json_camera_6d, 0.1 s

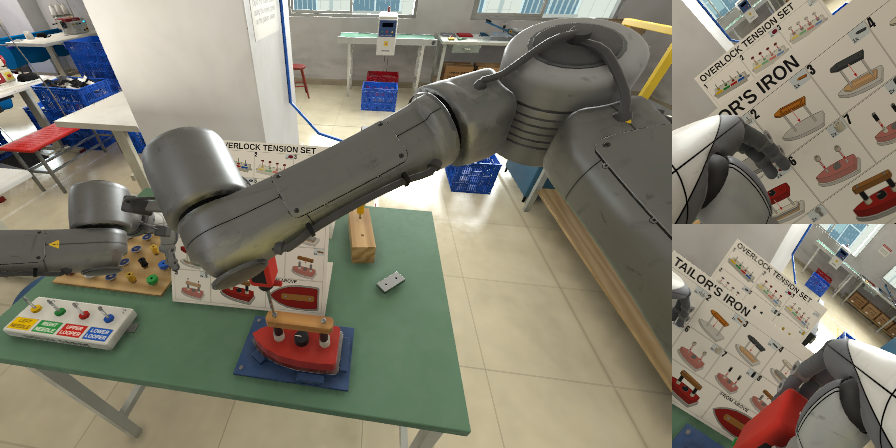R -133 42 495, 0 76 65, 13 -64 76, 35, tips 14 24 134, 26 75 135, 7 75 135, -11 46 60. L -343 62 683, 0 76 65, -14 64 -75, 75, tips 11 -6 134, 26 -96 135, 7 -97 135, -11 -44 71. Base. Head 8 40. Camera 692, 0 -76 -65
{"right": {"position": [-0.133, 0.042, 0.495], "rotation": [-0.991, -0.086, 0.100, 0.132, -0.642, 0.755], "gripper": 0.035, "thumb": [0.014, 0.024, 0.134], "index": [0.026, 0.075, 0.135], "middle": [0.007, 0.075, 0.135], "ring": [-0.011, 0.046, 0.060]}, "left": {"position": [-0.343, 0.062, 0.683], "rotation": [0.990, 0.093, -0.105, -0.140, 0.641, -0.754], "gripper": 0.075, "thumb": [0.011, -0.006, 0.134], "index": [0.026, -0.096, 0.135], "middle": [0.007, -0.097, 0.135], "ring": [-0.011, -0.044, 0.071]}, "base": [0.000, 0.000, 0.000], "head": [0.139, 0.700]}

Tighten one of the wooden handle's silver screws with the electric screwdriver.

{"right": {"position": [-0.133, 0.048, 0.501], "rotation": [-0.991, -0.087, 0.099, 0.132, -0.642, 0.755], "gripper": 0.020, "thumb": [0.016, 0.068, 0.116], "index": [0.023, 0.052, 0.128], "middle": [0.006, 0.054, 0.126], "ring": [-0.011, 0.046, 0.060]}, "left": {"position": [-0.343, 0.062, 0.683], "rotation": [0.990, 0.093, -0.105, -0.140, 0.642, -0.754], "gripper": 0.075, "thumb": [0.011, -0.006, 0.134], "index": [0.026, -0.096, 0.135], "middle": [0.007, -0.097, 0.135], "ring": [-0.011, -0.044, 0.071]}, "base": [0.000, 0.000, 0.000], "head": [0.138, 0.700]}
